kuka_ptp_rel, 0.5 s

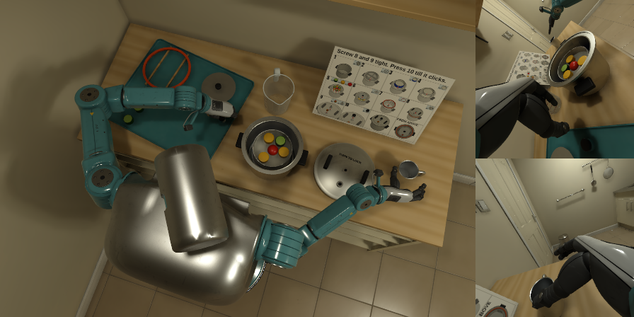R joints 4 4 37 105 -27 -45 104, 422 -603 156, 84 -29 -45, -33 -94 0, 92, tips 15 -7 124, 21 101 125, 4 100 125. L joints 77 43 -88 114 63 -48 1, 441 72 185, 19 4 -98, -31 95 -3, 27, tips 15 -18 124, 15 -75 126, 6 -44 74. Torso joints 418. Base. Camera -42 -202 1395, 27 14 -95, 32 -95 -5

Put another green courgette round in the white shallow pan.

R: PTP_REL {A1 0.02, A2 0.02, A3 0.01, A4 -0.06, A5 0.01, A6 0.02, A7 0.01}
R: GRIP(92.9)
L: PTP_REL {A1 -4.34, A2 14.71, A3 3.54, A4 7.64, A5 -9.23, A6 -2.73, A7 15.85}
